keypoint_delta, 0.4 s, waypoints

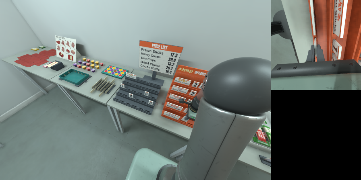R 361 599 291, 0 100 0, 42 0 91, 5. Base. Camera 684, 0 73 68, 100 0 0

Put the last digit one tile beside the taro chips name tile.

R500512501502501505498501496 B500500500
